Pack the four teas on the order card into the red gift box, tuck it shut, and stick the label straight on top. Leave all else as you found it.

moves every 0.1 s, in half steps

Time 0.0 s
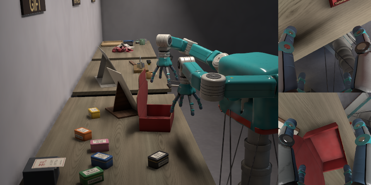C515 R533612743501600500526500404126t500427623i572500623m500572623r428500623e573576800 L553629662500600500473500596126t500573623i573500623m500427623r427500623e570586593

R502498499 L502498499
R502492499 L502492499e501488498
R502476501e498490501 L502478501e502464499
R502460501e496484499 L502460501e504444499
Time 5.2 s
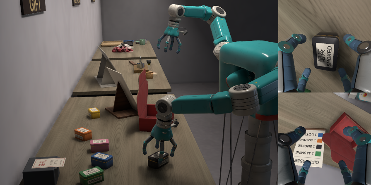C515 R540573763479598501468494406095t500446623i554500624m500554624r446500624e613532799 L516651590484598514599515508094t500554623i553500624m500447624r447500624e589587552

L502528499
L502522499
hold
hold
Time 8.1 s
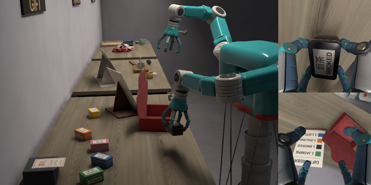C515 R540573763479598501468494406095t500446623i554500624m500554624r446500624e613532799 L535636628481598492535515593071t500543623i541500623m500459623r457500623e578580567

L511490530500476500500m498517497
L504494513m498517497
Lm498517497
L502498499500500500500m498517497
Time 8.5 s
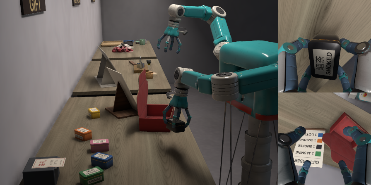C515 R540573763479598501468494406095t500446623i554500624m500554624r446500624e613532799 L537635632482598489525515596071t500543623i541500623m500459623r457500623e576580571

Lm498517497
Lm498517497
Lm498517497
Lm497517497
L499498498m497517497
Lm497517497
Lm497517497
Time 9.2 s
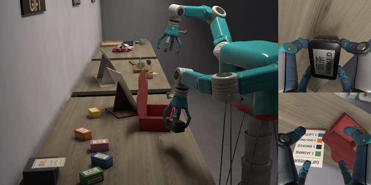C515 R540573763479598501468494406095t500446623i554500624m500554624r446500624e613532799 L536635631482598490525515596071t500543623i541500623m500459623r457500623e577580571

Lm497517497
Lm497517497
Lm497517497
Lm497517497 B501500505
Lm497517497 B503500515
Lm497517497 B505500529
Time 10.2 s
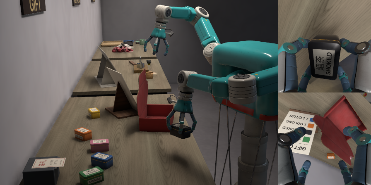C515 R518573740479598497487494401094t500446623i554500624m500554624r446500624e587532792 L541635611484598486505515599071t500543623i541500623m500459623r457500623e589580561

R500498500 Lm496517497 B513506567
Lm496517497r520501496 B514508566
Li485501497m496517497r520501496 B514510565
Li485501497m496517497r520501496 B514512560
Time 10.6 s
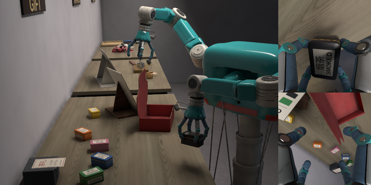C515 R498573708481598492511494401094t500446623i554500624m500554624r446500624e552532775 L551635588488598482481515597071t500543623i541500623m500459623r458500623e610580551

Li485501497m496517497r520501496 B514514554
Li485501497m496517497r520501496 B514516549
Li485501497m496517497r520501496 B513518541
Li485501497m496517497 B512519533
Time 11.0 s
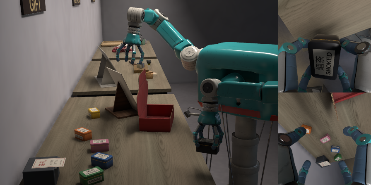C515 R486573677483598488531494405094t500446623i554500624m500554624r446500624e525532753 L563635570492598480462515591071t500543623i541500623m500459623r458500623e629580546

Li485501497m496517497 B510521522
R502498501 Li485501497m496517497r521501495 B507522512
Li485501497m496517497r521501495 B504523501
R503496510 Li485501497m496516497r521501495 B501524497
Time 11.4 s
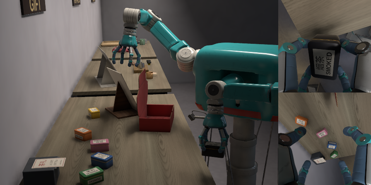C515 R483574667484598488536494407094t500446623i554500624m500554624r446500624e516532742 L566636564493598480457515589071t500543623i541500623m500459623r458500623e635580544

Lm496517497r521501496
Lm496517497r521501496
Lm496517497
Li485501497m495516497r521501495
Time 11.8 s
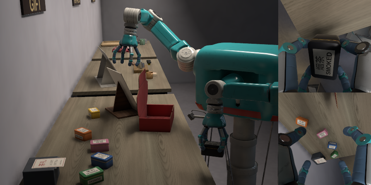C515 R484573668483598487536494407094t500446623i554500624m500554624r446500624e517532743 L565635565493598480457515589071t500543623i541500623m500459623r458500623e635580544

Li485501497m495516497r521501495
Lm495517497r521501495
Lm495517497r521501495
Li486501498m495516497r521501495
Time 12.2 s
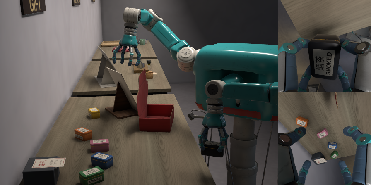C515 R484573669483598487536494407094t500446623i554500624m500554624r446500624e517532743 L565635565493598480457515589071t500543623i541500623m500459623r458500623e634580544

Li486501498m495516497r521501495
R501500502 L503496503i486501498m495516497r521501495 B500500500
R488512502500502500500 L511484515500506500500i485501497m495516497r521501495
R471530502498506499500 L519472530500512500500i485501497m495516497r521501495
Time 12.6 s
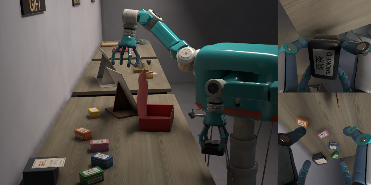C515 R481576668484598487534494406094t500446623i554500624m500554624r446500624e516532743 L566633567492598480460515591071t500543623i541500623m500459623r458500623e634580544

R457548505498508499500 L532456549500520500500i485501497m495516497r521501495
R447562504498508499500 L541446559500522500500i486501497m495516497r521501495
R440572502498510499500 L541446559500522500500i486501497m495516497r521501495
R435576501498512499500 L538452555502522499500m495516497r521501495
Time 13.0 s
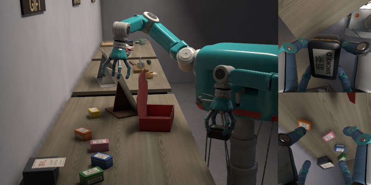C515 R471589669484598487528492404094t500446623i554500624m500554624r446500624e512534741 L573624578489598482474515595071t500543623i541500623m500459623r458500623e636574543

R435576501498512499500 L530460545502518499500i486501498m495516497r521501495
R435576501498512499500 L523468533500514500500i486501498m495516497r521501495
R434574501498512499500 L514480519500508500500i486501498m495516497r521501495
R433574500498512499500 Li486501498m495516497r521501495
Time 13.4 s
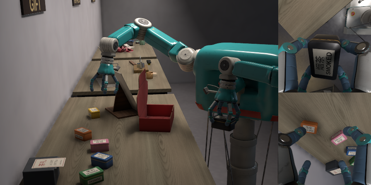C515 R455608669485598487518489402094t500446623i554500624m500554624r446500624e503541737 L579618586487598483485515598071t500543623i541500623m500459623r458500623e636570543

R433574500498512499500 Li486501498m495516497r521501495
R434574501498512499500 Li486501498m495516497r521501495
R432572502496512499500 Lm495516497r521501495
R434570503496512499500 L499498502m495516497r521501495
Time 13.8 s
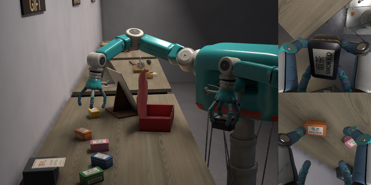C515 R441623669485598486510487401094t500446623i554500624m500554624r446500624e494554732 L579618586487598484484514598071t500543623i541500623m500459623r458500623e637570543

R440564504498510499500 Lm495516497r521501495
R449556503499508498500 Lm495516497r521501495
R463546503498508501500 Lm495516497r521501495
R479536500498506501500 Lm495516497r521501495
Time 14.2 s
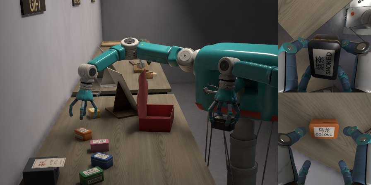C515 R429638670485598485503485401094t500446623i554500624m500554624r446500624e488565726 L578618586487598484484514598071t500543623i541500623m500459623r458500623e636570543

R490520501 Lm495516497r521501495
Lm495516497r521501495
R502498501 Lm495516497r521501495
Lm495516497r521501495
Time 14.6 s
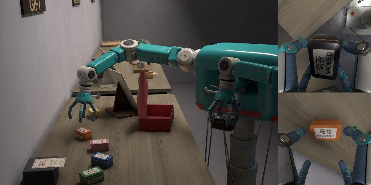C515 R429640669485598485502485401094t500446623i554500624m500554624r446500624e487567725 L578618586487598484484514598071t500543623i541500623m500459623r458500623e636570543

R501498502 Li486501498m494516497r521501495
R502514499 Li486501498m494516497r521501495
R504532499 Li486501498m494516497r521501495
R502542501 Lm494516497r521501495
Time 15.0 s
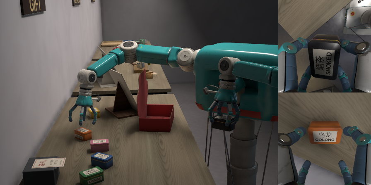C515 R429645669485598485502485401094t500446623i554500624m500554624r446500624e487569725 L578618586487598484484514598071t500543623i541500623m500459623r458500623e636570543

R501546502500502500500 Lm494516497r521501495
R501542502 Lm494516497r521501495
R501534502 Lm494516497r521501495
R502530501 Li486501498m494516497r521501495
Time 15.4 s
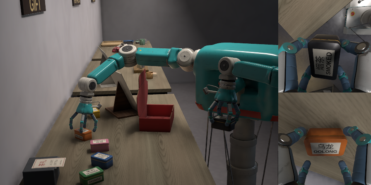C515 R429654669485598485502485401094t500446623i554500624m500554624r446500624e486574724 L578618586487598484484514598071t500543623i541500623m500459623r458500623e636570543

R502526501 Li486501498m494516497r521501495
R501516502 Li487501498m494516497r521501495
Li487501498m494516498
Li487501498m494516498
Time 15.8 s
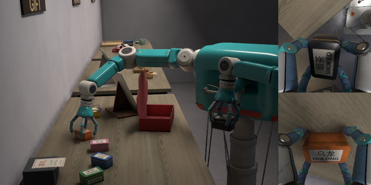C515 R429657670485598485502485401094t500446623i554500624m500554624r446500624e486577723 L578618586487598484484514598071t500543623i541500623m500459623r458500623e636570543

Li487501498m494516497r521501495
Rt500503500i498500500m500498500r502500500 Li487501498m494517497r522501495
Rt500511500i489500500m500489500r511500500 Li487501498m494517497r522501495
Rt500511500 Li487501498m494517497r521501495
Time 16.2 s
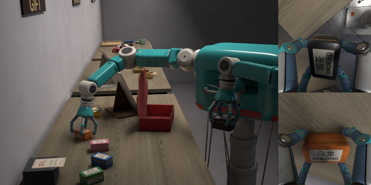C515 R429657670485598485502485401083t500452623i549500624m500549624r451500624e486576723 L578618586487598484484514598071t500543623i541500623m500459623r458500623e636570543

Rt500509500i489500500m500489500r511500500 Li487501498m494517497r521501495
Rt500505500i495500500m500494500r506500500 Li487501498m494517497r521501495
Rt500494499i497500499m500498499r503500499 Li487501498m494517497r521501495
Rt500500499i489500498m500490498r511500498 Lt499491499i487501498m494517497r521501495
